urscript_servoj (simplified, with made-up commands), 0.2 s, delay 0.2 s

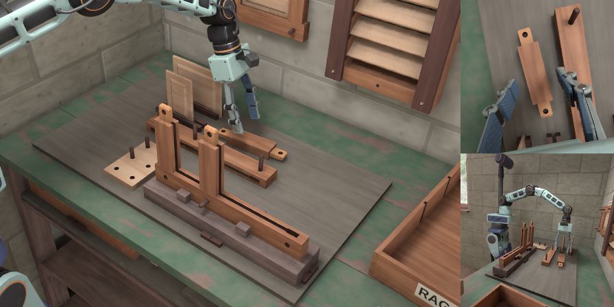R joints 35 69 10 51 -31 59 -92, 586 -420 103, -8 -30 -95, -97 22 1, 67. Torso joints 440. Base. Camera -476 -742 878, 74 25 -62, 33 -94 2
servoj([0.6021, 1.1997, 0.1731, 0.8984, -0.5488, 1.0221, -1.6075])
rq_move(131)
set_torso([0.440])
set_base([0.000, 0.000, 0.0000])

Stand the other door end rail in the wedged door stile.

servoj([0.5824, 1.2104, 0.1566, 0.8977, -0.5687, 1.0006, -1.5884])
set_base([0.000, 0.000, -0.0003])
